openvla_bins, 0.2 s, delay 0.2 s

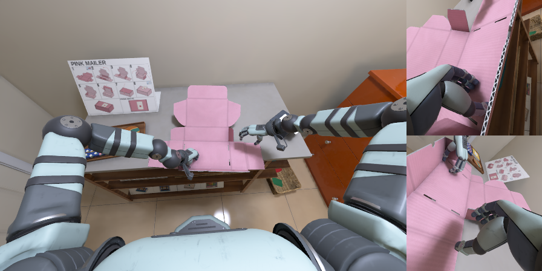R 217 24 713, -11 54 84, -92 -37 12, 58, tips 13 6 104, 18 75 105, 3 78 105, -10 79 102. L -52 131 731, -1 59 81, -57 66 -49, 40, tips 13 -13 105, 17 -65 106, 3 -66 105, -10 -66 102. Base. Head -4 56. Camera 1495, 0 -56 -83

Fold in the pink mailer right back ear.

116 114 125 122 121 105 154 128 133 128 128 128 128 128 128 128 128 126 128 128 128 128 128 128 128 139 128 128 128 128 128 128 128 128 128 128 128 128 128 128 128 128 128
